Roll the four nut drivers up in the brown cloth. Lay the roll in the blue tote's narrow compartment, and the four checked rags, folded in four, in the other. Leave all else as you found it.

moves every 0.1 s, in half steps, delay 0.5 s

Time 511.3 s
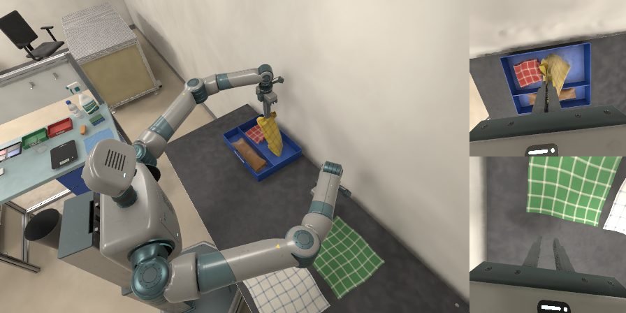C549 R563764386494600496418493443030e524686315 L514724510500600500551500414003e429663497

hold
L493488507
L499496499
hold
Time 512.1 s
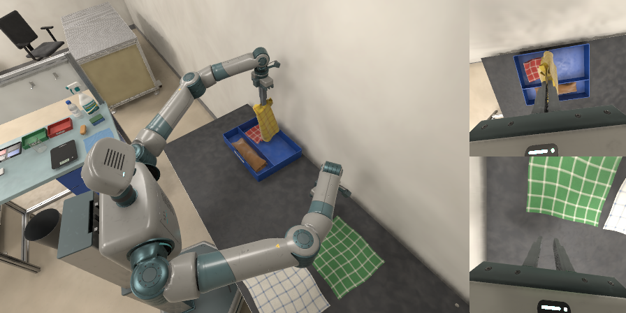C549 R563764386494600496418493443030e524686315 L511710517500600500551500414003e428656497

hold
hold
hold
hold
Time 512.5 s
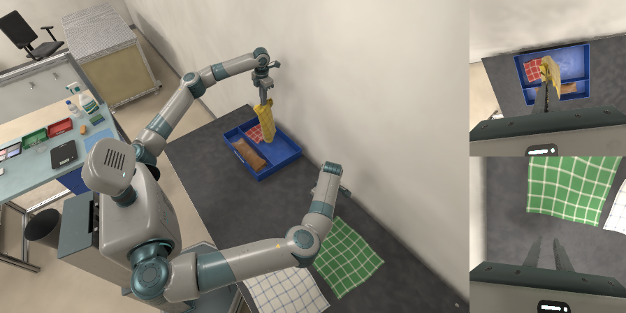C549 R563764386494600496418493443030e524686315 L511710516500600500551500414003e428656497

hold
hold
hold
hold
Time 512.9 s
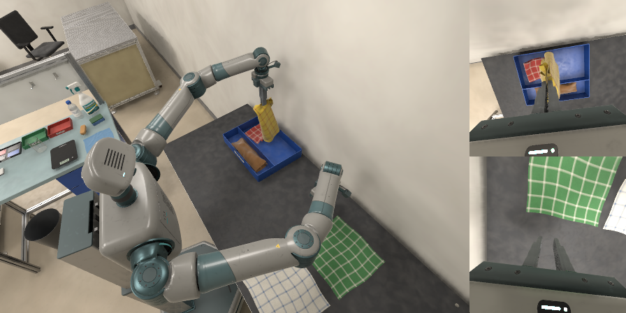C549 R563764386494600496418493443030e524686315 L511710517500600500551500414003e428656497

hold
hold
hold
hold
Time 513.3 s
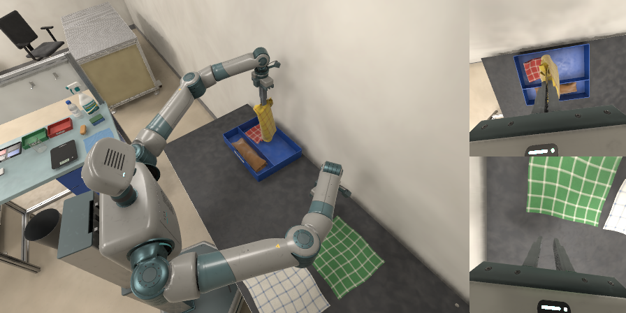C549 R563764386494600496418493443030e524686315 L511710516500600500551500414003e428656497

hold
hold
hold
hold
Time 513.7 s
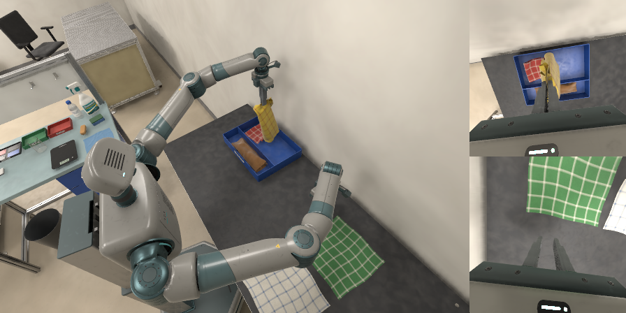C549 R563764386494600496418493443030e524686315 L511710516500600500551500414003e428656497

hold
hold
hold
hold
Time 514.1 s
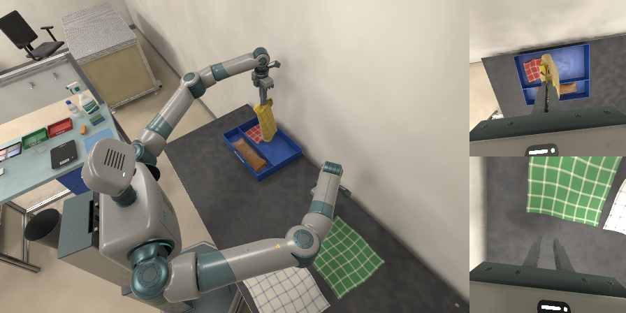C549 R563764386494600496418493443030e524686315 L511710516500600500551500414003e428656497

hold
hold
hold
hold
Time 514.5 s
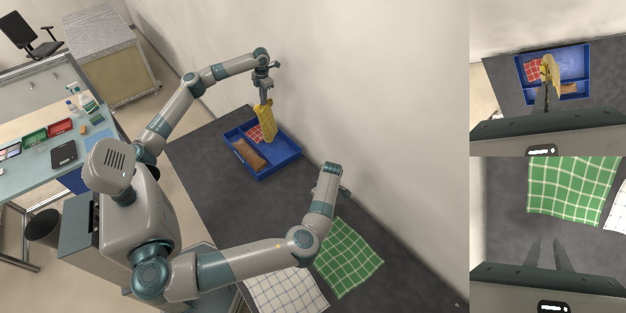C549 R563764386494600496418493443030e524686315 L511710516500600500551500414003e428656497

hold
hold
hold
hold
